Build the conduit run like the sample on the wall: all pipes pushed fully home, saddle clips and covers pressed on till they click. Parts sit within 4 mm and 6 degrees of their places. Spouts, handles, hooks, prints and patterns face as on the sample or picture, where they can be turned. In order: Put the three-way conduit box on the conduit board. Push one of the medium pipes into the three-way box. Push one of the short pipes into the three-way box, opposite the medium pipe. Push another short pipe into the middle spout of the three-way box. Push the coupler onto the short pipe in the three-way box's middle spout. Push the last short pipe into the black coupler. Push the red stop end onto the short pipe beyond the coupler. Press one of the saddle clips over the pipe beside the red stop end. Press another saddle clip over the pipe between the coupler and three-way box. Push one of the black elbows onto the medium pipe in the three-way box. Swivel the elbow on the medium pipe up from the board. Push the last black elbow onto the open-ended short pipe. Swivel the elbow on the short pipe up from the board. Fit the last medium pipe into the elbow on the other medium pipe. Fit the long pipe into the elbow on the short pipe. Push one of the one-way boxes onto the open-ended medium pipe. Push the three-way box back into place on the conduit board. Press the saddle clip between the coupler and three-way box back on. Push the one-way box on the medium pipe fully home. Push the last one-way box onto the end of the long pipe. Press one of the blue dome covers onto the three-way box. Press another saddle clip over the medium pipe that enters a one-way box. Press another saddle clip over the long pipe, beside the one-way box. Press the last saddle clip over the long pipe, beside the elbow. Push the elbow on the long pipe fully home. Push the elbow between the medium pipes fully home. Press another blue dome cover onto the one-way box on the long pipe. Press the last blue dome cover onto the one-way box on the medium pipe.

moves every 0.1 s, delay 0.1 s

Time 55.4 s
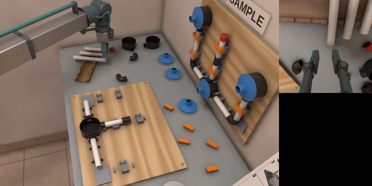C546 R464683496500600499504501600028e448625477

R484513554500506500500
R489514536
R494511518
hold
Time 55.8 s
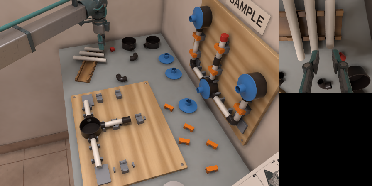C546 R458686516500600499511501599028e444628495

hold
hold
hold
R501508500501500501500
R501515499
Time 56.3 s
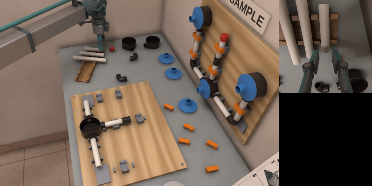C546 R457688518500600499512500599028e443630497

R502520499
R501520500
R500514500
hold
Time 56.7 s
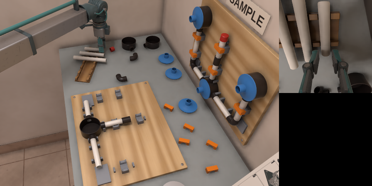C546 R457693518499600500512500599028e444634497

R500502500
R500500500500501500481
hold
hold
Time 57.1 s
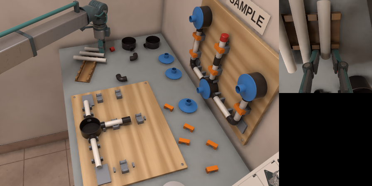C546 R457695518499600500512500599028e444636497

hold
hold
hold
hold
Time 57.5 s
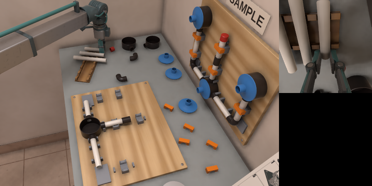C546 R457695518499600500513500599018e444636497

hold
R500491500
R501482498500499500500
R507471487500498500500
R516466473500497500500
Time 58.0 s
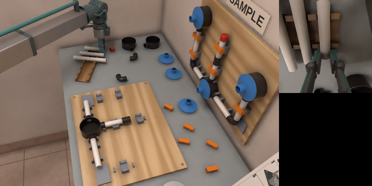C546 R457693518499600500512500599018e444634497

R527469454500495500500
R536477439500494500500
R541487428500492500500
R543494424500492500500
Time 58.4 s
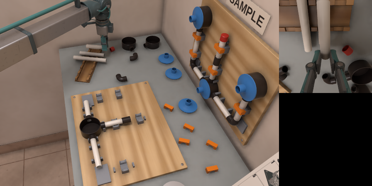C546 R464683506500600500508500600018e450625486

R544498423500491500500
R544499423500491500500
R545500422499491500500
R545500422499492499500
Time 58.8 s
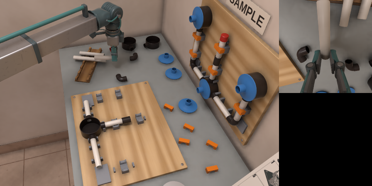C546 R479681482499600501498499600018e462624463

R545500422499492499500
R544500423500492499500
R544500423500492500500
R544500423500491500500
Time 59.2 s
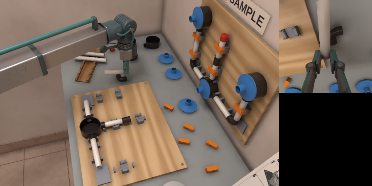C546 R494681457500600500489500599018e475624441

R544500423499491500500
R544500423499491500500
R544502424499492500500
R542504426500492500500
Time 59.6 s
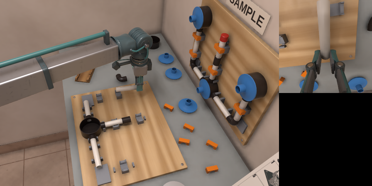C546 R508681433500600500479500598018e488624419

R535508438500494499500
R527512452500495499500
R516517472
R508519486
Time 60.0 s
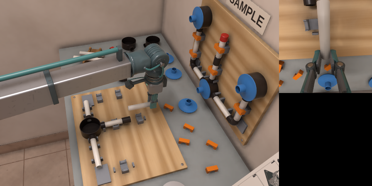C546 R521683412500600501472499596018e498626401

R503515495
hold
R500503500
hold
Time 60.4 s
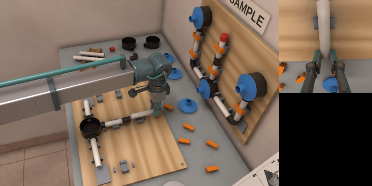C546 R523688409500600500471500596018e500630398

hold
hold
R500503501
R500505501500499501500
R500508501
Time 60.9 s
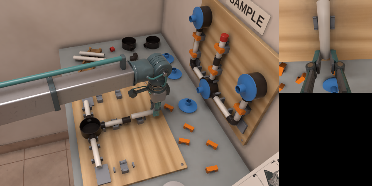C546 R523689409500600500471500596018e500630398

R500509500
R499508500
R498506499
R497503499
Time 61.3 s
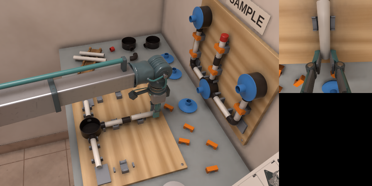C546 R523691409499600500470500595018e501633398

R496501499
R496500499
R495500499
R494500498
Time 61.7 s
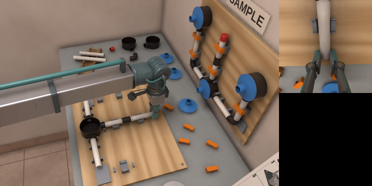C546 R522692409499600500470500595018e500633398

R493500498
R493500498
hold
R496500499
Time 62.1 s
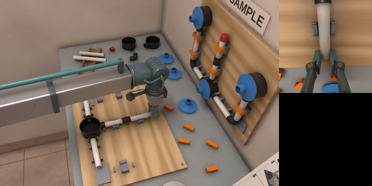C546 R521692408500600500470500595018e498633397

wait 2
R493500498
R488500497
R485500496
R485500496
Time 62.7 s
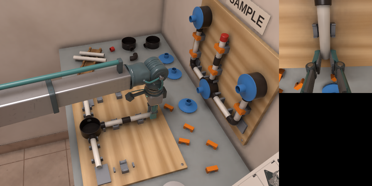C546 R520692408500600500470500595018e497633397

R487500496499500501500
hold
hold
hold
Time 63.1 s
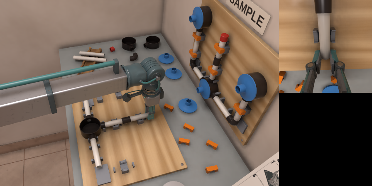C546 R518692407501600500470500595018e495633396

R496500499
R499500500
R500500500
R501500501500500501510
hold
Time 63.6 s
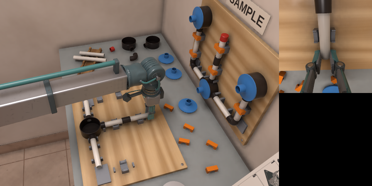C546 R518692407500600500470500595018e495633396

hold
R501500500
R501498500
R501491500
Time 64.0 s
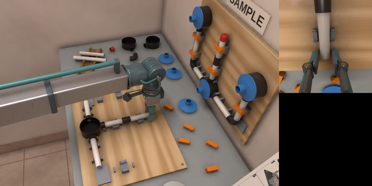C546 R518692407500600500470500595028e495633397

R500484501
R498478505500499500500
R495477512
R488481530500497500500
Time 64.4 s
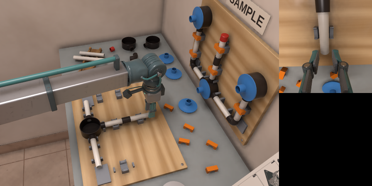C546 R518687408500600500470500595028e496630397

R481486548500496500500
R474491565500494500500
R470495575500493500510
R469498580500492499500
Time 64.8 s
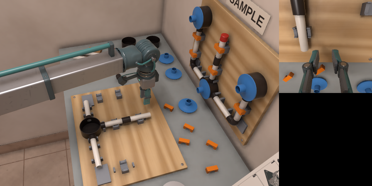C546 R512683423500600500465500594028e491625408

R468500582500493499500
R468500582501493499500
R467500582501493500500
R467500582501492500500
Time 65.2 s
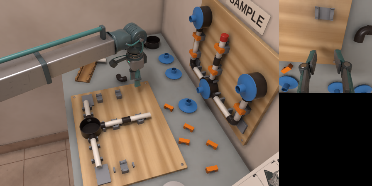C546 R501682449501600500458500591038e482625431

R467500582501492500500
R467500582501492500500
R468500582501493500500
R468500582500493500500
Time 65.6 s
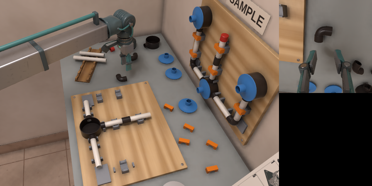C546 R490682475501600501450500587038e472625454

R468501582500493500500
R467502582500492499500
R467504581501492499500
R469509577501493499500
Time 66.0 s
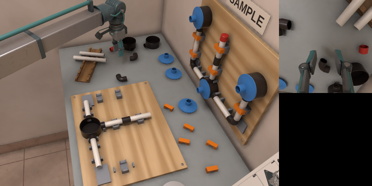C546 R479683501501600501443500582038e464625478

R472514570501494500500
R480519552501495500500
R487520534
R494515516
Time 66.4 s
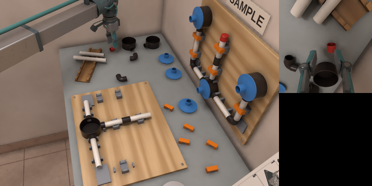C546 R470687522502600501438500578038e455628499

R497508506
R499503501500500500500
hold
hold
hold
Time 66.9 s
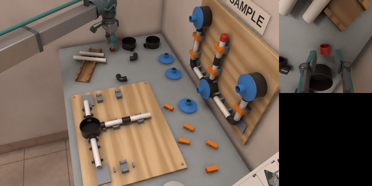C546 R469690525502600502437500578038e454632503

R501504500
R501508500
R501514500500499500500
R501518500
R501518500
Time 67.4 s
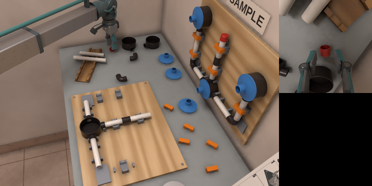C546 R469693525502600501437500577038e454634503

R501515500
hold
R500504499
hold
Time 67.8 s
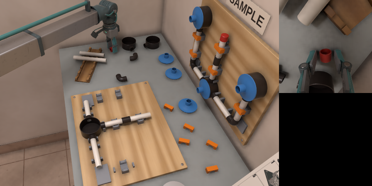C546 R469697525502600502436500577038e454638503

R500501500500500500475
R500500500
hold
hold
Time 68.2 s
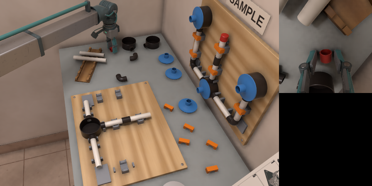C546 R469698524502600502436500577034e454639503

hold
hold
hold
hold
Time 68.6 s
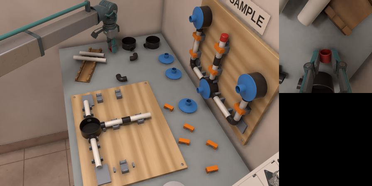C546 R469697524502600502436500577024e454638503

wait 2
R500493500
R501484498
R504469490500501500500
R509459478500502500500
R518459459500504500500
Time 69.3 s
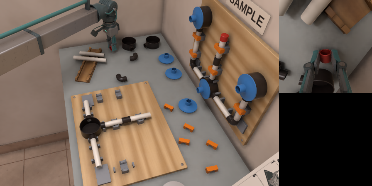C546 R470694524502600501436500577024e454635502

R524467443500506501500
R530478431500507501500
R532489426500507501500
R533495424499507500500
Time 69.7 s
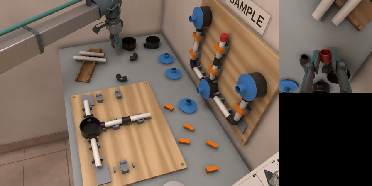C546 R477682509501600502441500581024e460624488

R533498423499507500500
R533499423499507500500
R533500423500507500500
R533500423500507501500
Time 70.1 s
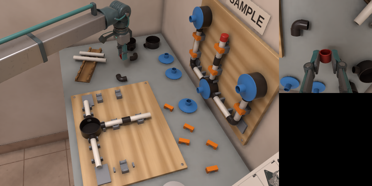C546 R488681484501600501447500585024e470623466

R533500423500508501500
R533500423499508501500
R533500423499508500500
R533500423499507500500
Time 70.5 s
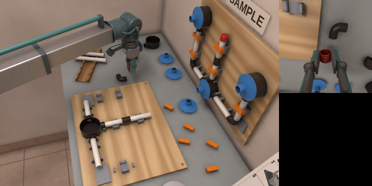C546 R499681460500600501455499589024e479623443

R533500423499507500500
R533501423499507500500
R533502423499507500500
R531504426499507500500
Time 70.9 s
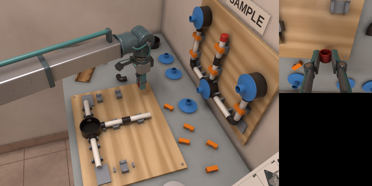C546 R510681435500600501462499592024e489623421

R529506432500507500500
R522511447500505500500
R516515464
R508519481499502500500
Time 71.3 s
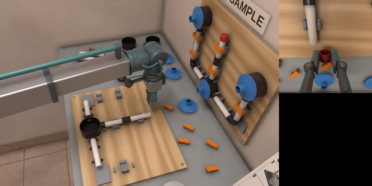C546 R520682413500600501469499595024e498625402

R504520492
R501516498
hold
hold
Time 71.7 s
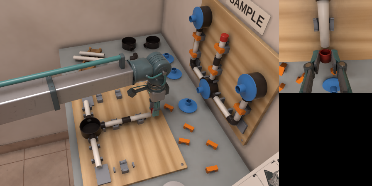C546 R522688409500600500471500596024e500630398

hold
hold
R500502500
R500504500
R500507500
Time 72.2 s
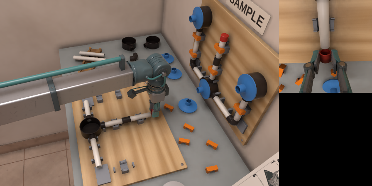C546 R522689409500600500471500596024e500631398

R500508500
R499507500
R498504500
R497502499
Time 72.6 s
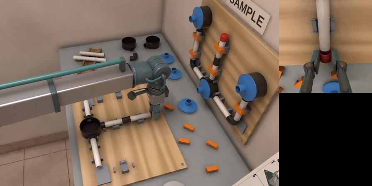C546 R522692409500600500471500596024e500633398

R497501499
R496500499501500500500
R495500499
R493500498
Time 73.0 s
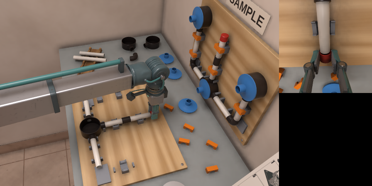C546 R521692408500600500471500596024e499633398

R493500498
R494500498
hold
hold
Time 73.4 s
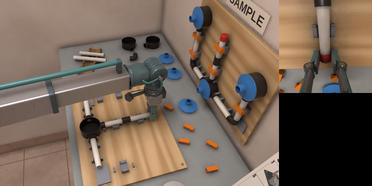C546 R520692408501600501471499596024e497633397

hold
R492499498
R488499497
R486499496
R485500495
